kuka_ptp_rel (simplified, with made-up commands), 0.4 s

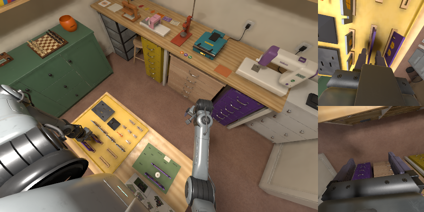R joints 26 -13 -24 68 -1 -97 28, 531 11 311, 0 0 -100, 0 100 0, 94. L joints -22 77 -72 86 4 -8 -4, -8 549 116, 0 0 -100, -100 0 0, 28. Torso joints 724. Base. Head 39 66. Camera 206 37 1054, 32 26 -91, 63 -78 0

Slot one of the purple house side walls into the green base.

R: PTP_REL {A1 -0.04, A2 0.04, A3 0.00, A4 0.11, A5 -0.01, A6 -0.07, A7 -0.01}
L: PTP_REL {A1 0.25, A2 -1.04, A3 0.06, A4 -1.32, A5 -0.24, A6 0.35, A7 -0.28}
